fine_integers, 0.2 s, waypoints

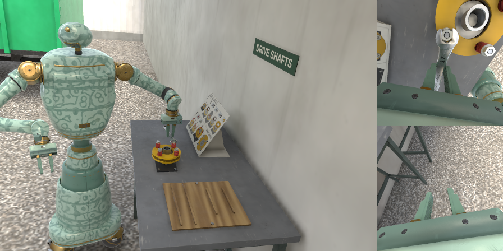R 456 -219 76, 71 4 -70, 5 -100 0, 33. L 364 427 131, 1 -1 -100, -16 -99 0, 18. Base. Camera 1786 -248 890, -80 44 -40, 44 89 10
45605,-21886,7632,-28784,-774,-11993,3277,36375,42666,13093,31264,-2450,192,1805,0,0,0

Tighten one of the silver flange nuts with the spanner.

45563,-21874,7626,-28784,-776,-11994,3278,36543,43716,13155,30984,-4784,173,48,-1,3,2
